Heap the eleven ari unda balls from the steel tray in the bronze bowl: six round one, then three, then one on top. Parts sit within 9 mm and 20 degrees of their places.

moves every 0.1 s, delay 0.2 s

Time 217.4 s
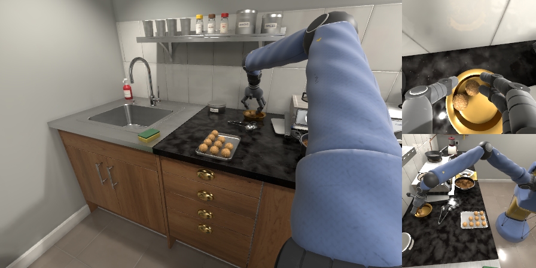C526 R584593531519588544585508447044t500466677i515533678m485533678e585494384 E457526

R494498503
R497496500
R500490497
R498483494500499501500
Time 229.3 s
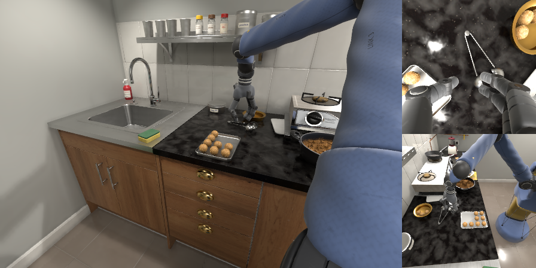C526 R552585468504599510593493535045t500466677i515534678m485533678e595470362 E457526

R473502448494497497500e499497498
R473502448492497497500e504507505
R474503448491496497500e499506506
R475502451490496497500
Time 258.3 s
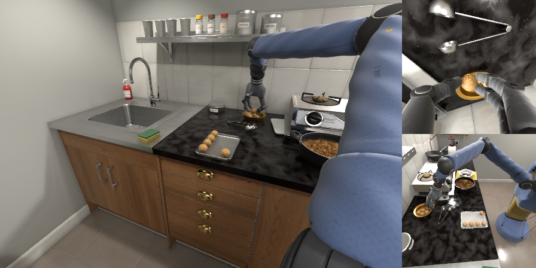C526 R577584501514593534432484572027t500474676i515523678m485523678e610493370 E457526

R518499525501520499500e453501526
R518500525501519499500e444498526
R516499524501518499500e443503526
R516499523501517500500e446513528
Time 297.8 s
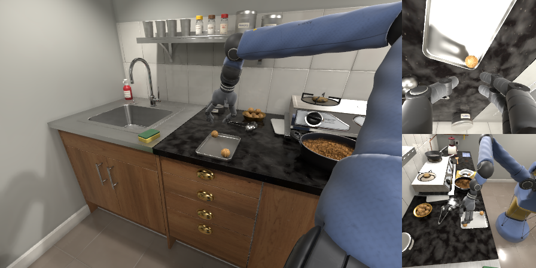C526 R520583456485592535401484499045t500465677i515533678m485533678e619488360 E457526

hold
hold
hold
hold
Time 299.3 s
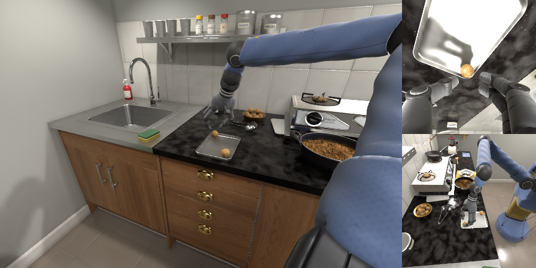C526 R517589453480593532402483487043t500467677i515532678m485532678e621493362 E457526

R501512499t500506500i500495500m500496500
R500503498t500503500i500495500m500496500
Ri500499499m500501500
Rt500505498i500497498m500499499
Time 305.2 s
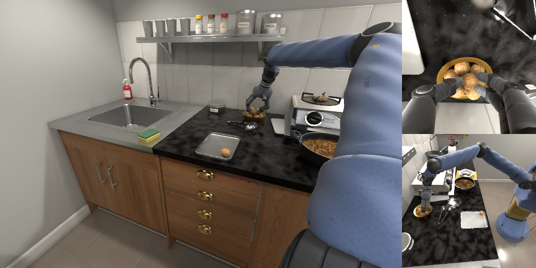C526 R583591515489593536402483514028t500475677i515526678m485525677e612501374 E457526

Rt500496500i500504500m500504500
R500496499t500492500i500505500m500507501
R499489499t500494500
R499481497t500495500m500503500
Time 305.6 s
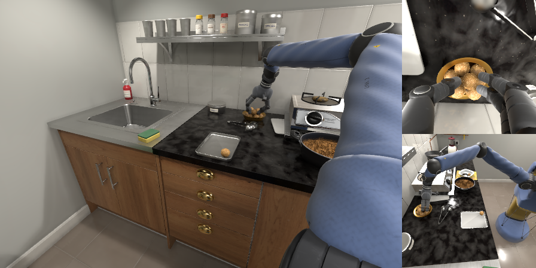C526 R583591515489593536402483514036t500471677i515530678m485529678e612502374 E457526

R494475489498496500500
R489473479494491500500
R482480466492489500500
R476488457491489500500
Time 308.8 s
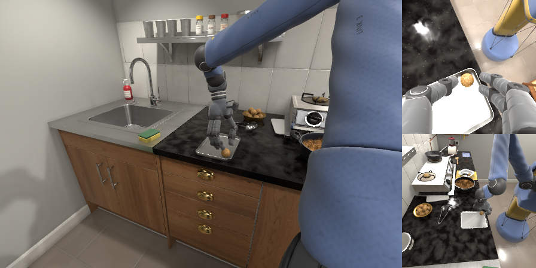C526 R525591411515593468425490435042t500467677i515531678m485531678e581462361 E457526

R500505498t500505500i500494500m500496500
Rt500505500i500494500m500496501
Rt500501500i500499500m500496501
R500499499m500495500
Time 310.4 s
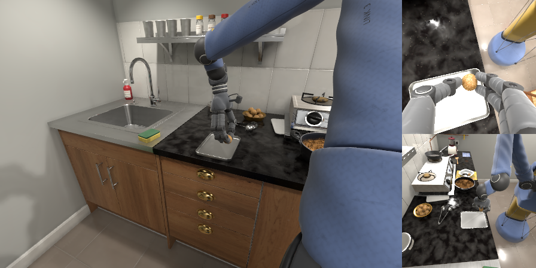C526 R528582415518595476441491420027t500474677i515523678m485524678e579457356 E457526

R522496539502481502500e498507511
R522498539502481502500i500492498
R521498538502481501500
R521498538503480501500e497510512
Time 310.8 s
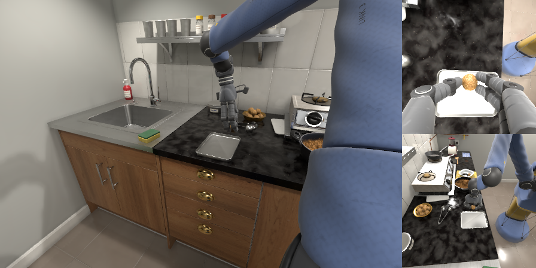C526 R536579431520597483465491407026t500475676i515523678m485524678e577456355 E457526

R521498538503480501500e504515516
R522499539502481501500e500514516
R522499539501481500500
R521499539501481500500e494514516
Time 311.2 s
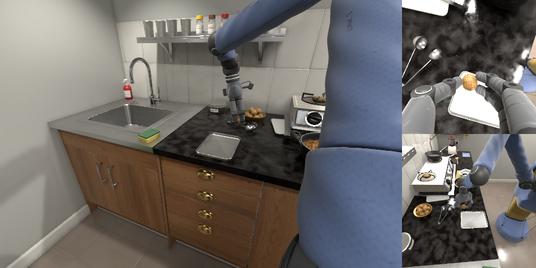C526 R545578448521597491492493401026t500475676i515523678m485524678e576459359 E457526

R521498539501481500500e500518519
R522499539501481500500e497517518
R521499539501480499500e491514517
R520499539501480499500e496519520
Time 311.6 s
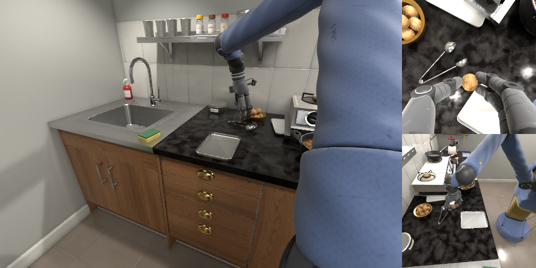C526 R554578465521598497519493402026t500475676i515523678m485524678e574463364 E457526

R521498539502481498500e497520520
R522499539502481498500
R521499539502481498500e492519519
R521498539502481497500e496523521
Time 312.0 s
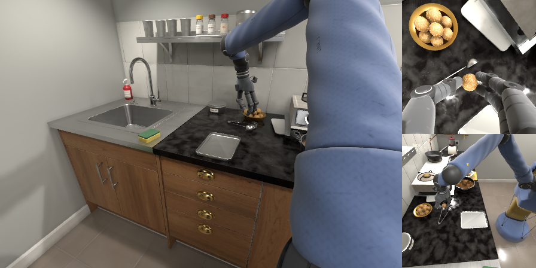C526 R563578482522597503546493411026t500475676i515523678m485524678e571468371 E457526

R521499539502481497500e495523520
R521499539502480497500
R521499538503481497500
R521499538504481496500
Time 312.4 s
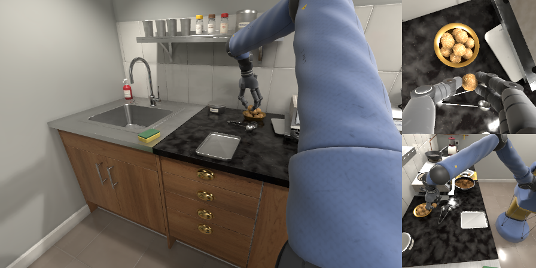C526 R572578499523597511568492427026t500475676i515523678m485524678e568475377 E457526

R520500535504481496500
R518500531504481496500
R514501523504483497500
R509501515504487498500
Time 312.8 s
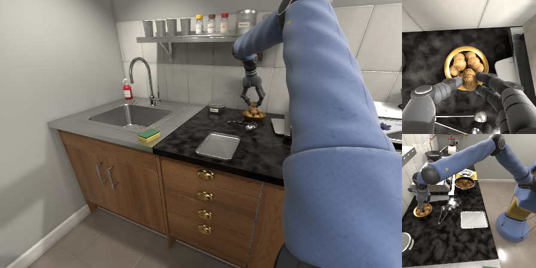C526 R580579515524595520585490448026t500475676i515523678m485524678e564481382 E457526

R504500507503493499500
R501499501
hold
R500499498501500500500
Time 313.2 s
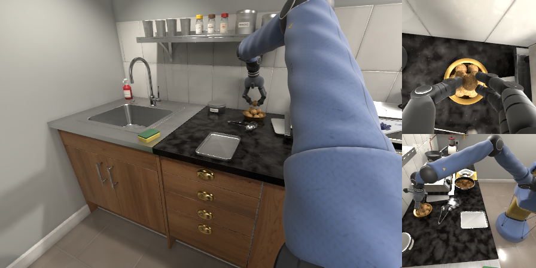C526 R584579522523594527592489461026t500475676i515523678m485524678e566482383 E457526

hold
hold
R500502498
R501506498
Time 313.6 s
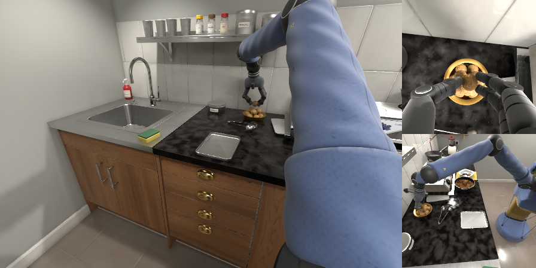C526 R584580521523593528592489461026t500475676i515523678m485524678e567482383 E457526

R501509498
R501508498
R500505498
R500501498
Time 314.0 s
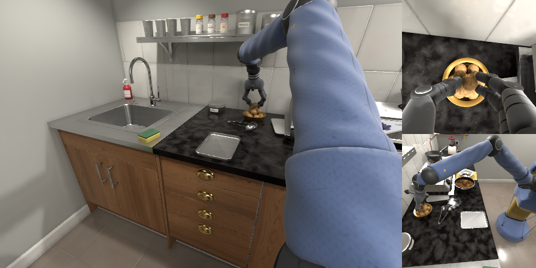C526 R584583521523593528592489461026t500475676i515523678m485524678e568483383 E457526

R500499499
hold
hold
hold
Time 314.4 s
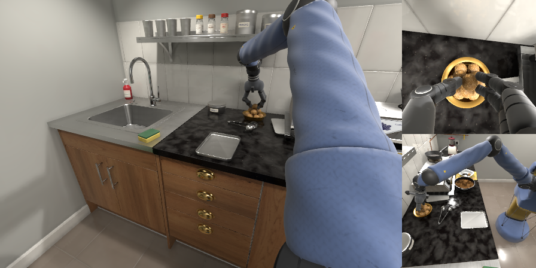C526 R584584521523593528592489461026t500475676i515523678m485524678e568484383 E457526

R500499498t500504499i500496499m500497499
Rt500500501i500499500m500499500
R500499498t500498500i500502500m500502500
Rt500498500i500503500m500503500
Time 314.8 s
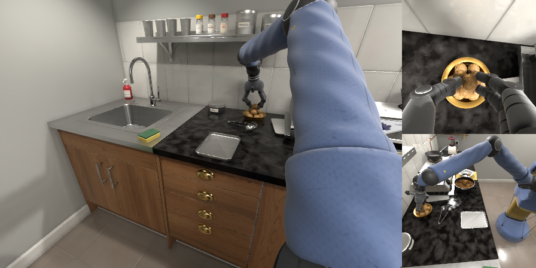C526 R584584521522593528592490461027t500474676i515523679m485524678e568484383 E457526

Rt500497499i500504500m500504500
R500496499t500492500i500510500m500508500
R500489498t500482500i500516500m500515500
R499482496t500477500i500522499m500521500
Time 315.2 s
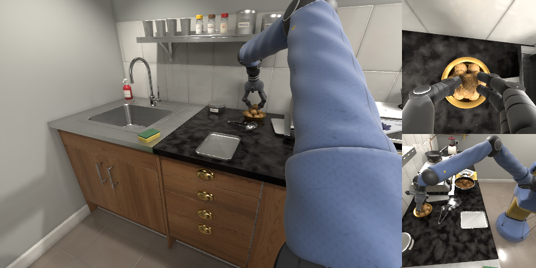C526 R584585521522593528592490461034t500471676i515527679m485528678e568484383 E457526

R496476487t500484500
R494475477e508486488
R493474469
R493476467
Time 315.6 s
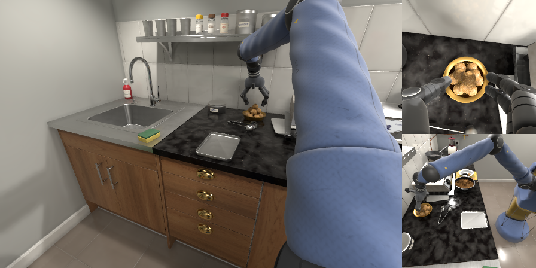C526 R583578518523593528592490461077t500449677i515549678m485548678e568480381 E457526

R492478466e513484481
R492479466e521491484
R493481466e528498486
R493482467e525498488
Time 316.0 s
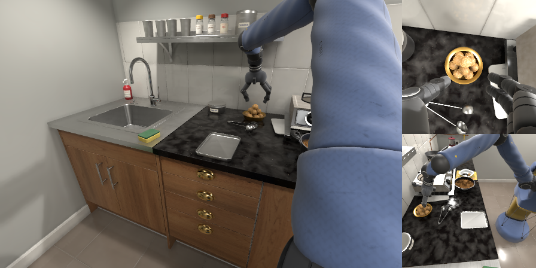C526 R580569505523593529592490461080t500448677i515550678m485550678e575470371 E457526

R494485473
R495488481
R497494490
hold
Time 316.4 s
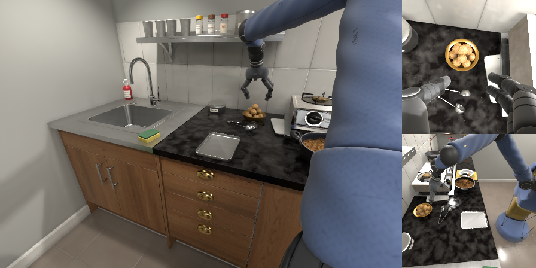C526 R577563494522593529592490462080t500448677i515551678m485550678e586466362 E457526

R500499499
hold
R500498499t500504500i500496500m500496500
R502500505500498500500t500512500i500488500m500488500
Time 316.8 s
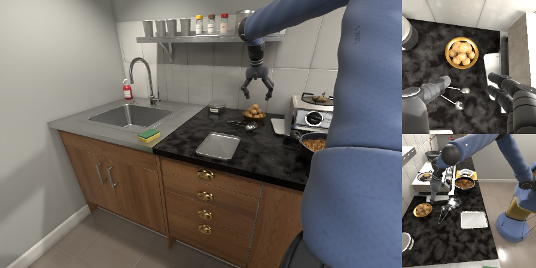C526 R577562493522593528592490461080t500448677i515550678m485550678e587465361 E457526

R504503514500496500500t500512500i500488500m500488500
R506508525500494500500t500512500i500488500m500488500
R508511532500494500500t500502500i500498500m500498500
R510515536500494500500t500505499i500496499m500496499
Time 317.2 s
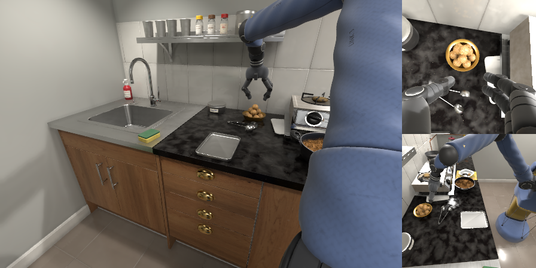C526 R578563497521593529593489465058t500459677i515540678m485539678e585466363 E457526

R510517538501494500500t500501500i500499500m500499500
R509518535502494500500t500504500i500497500m500497500
R507517530502494500500t500502500m500497500
R506514521501495500500t500502500m500498500
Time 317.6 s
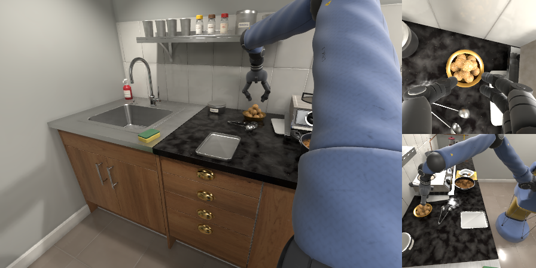C526 R582571513519594529596489473050t500464676i515536678m485535678e579475373 E457526

R504511513501496500500t500505499i500496499m500496499
R502505505t500501500i500499500m500499500
Rt500499500
hold
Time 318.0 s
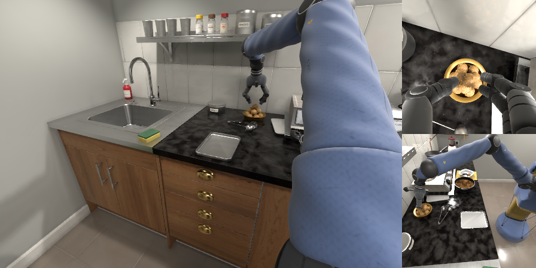C526 R584577521517594531597489479042t500468676i515533677m485532678e576482380 E457526

R499497499m500501500
R500500499t500504500i500497500m500496500
R500509499i500496500
R501518498t500504500i500496500m500495500
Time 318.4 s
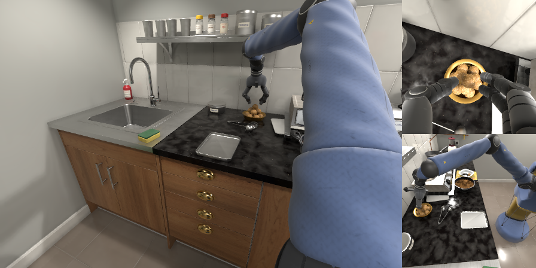C526 R584577521517593531597490479044t500466676i515533678m485533678e576483380 E457526

R501518498t500504500i500496500m500496500
R501512498t500504500i500496500m500496500
R500504498t500504500i500496500m500496500
Rt500501500i500496500m500501500
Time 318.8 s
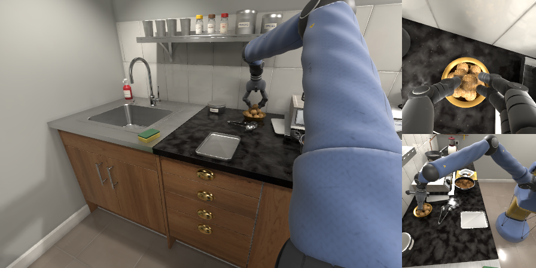C526 R584584521517593531597489479033t500472676i515528678m485527678e578485381 E457526

Rt500499500i500496500m500501500
Rt500501500i500501500m500498500
Rt500505499i500499499m500496499
Rm500496499
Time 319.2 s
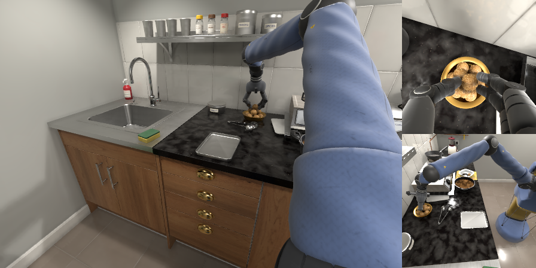C526 R584585521517593531597490479031t500472676i515525678m485527678e578485381 E457526

Ri500497499m500496499
R500496498t500505499
R499489498i500496500m500495499e498506504
R497481496
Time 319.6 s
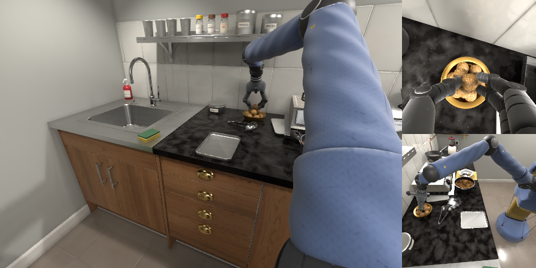C526 R584585521517593531597490479029t500474676i515526677m485526678e579485381 E457526

R489482484500502500500t500505498i500495499
R480487470500505500500t500506498m500495499
R472493460500506500500
R469496456500506500500t500507498i500495498m500494498
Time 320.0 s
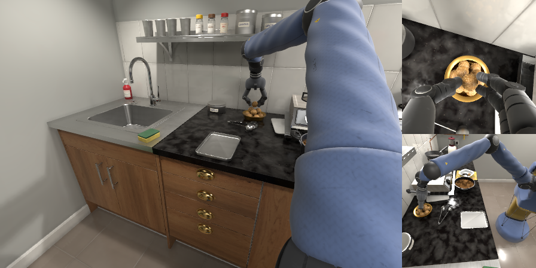C526 R581580517517593531597490477028t500474676i515525678m485525678e579482379 E457526

R467499454499506500500i500494498m500493498
R467499453499506500500t500508498e508489487
R466499453499506500500i500495499m500494499
R467500453499506501500
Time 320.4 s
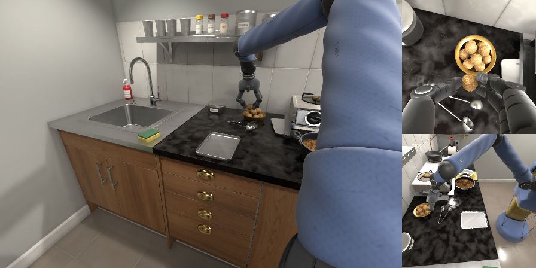C526 R568579499520593530595490469027t500475676i515524677m485524678e584473370 E457526

R466499453499506501500
R467499453499506500500
R466499454499506500500
R466499454498507500500
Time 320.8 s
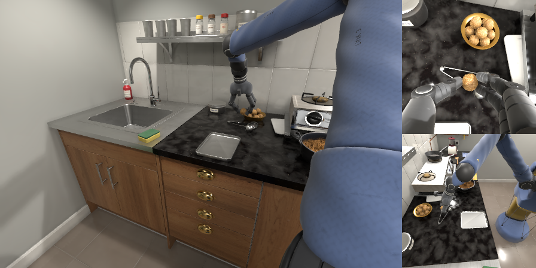C526 R555579480522593529592490461027t500475676i515525678m485525678e587468363 E457526

R466499454498507501500
R466499453499506501500
R466499453499506501500
R466500453499506500500
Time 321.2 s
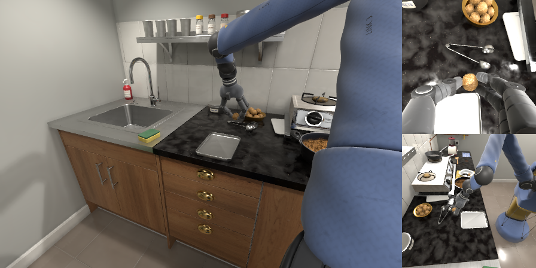C526 R541579461525593527588490453027t500475676i515525678m485525678e586462359 E457526

R466504454499506500500
R468510456499506500500
R475520465498506501500
R482527475498506501500
